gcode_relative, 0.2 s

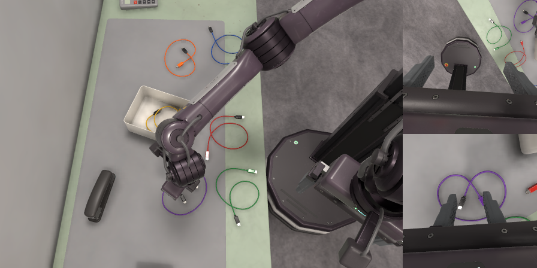R 573 -365 76, 1 -17 -98, -100 -9 0, 40. L 508 -69 448, 0 0 -100, 0 -100 0, 110. Camera 707 -175 945, -30 -25 -92, -64 76 0

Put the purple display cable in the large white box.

T1 G91 G1 X0.0 Y-5.4 Z-25.5
